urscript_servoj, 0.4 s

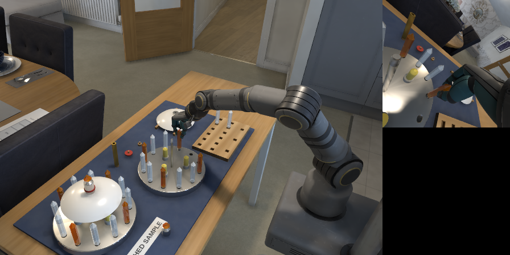R joints -47 36 -58 100 44 27 -14, 578 -6 927, 0 0 -100, 96 -27 0, 5, tips 13 28 104, 13 54 105, 6 37 56. Torso joints 508. Base. Camera 143 774 1607, 36 -72 -59, -88 -47 4
servoj([-0.8149, 0.6364, -1.0138, 1.7451, 0.7665, 0.4669, -0.2415])
rq_move(239)
set_thumb([0.013, 0.028, 0.104])
set_index([0.013, 0.054, 0.105])
set_middle([0.006, 0.037, 0.056])
set_torso([0.508])
set_base([0.000, 0.000, 0.0000])

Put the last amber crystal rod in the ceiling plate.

servoj([-0.8041, 0.6392, -0.9975, 1.7523, 0.7755, 0.4513, -0.2522])
rq_move(255)
set_thumb([0.013, 0.032, 0.103])
set_index([0.013, 0.050, 0.104])
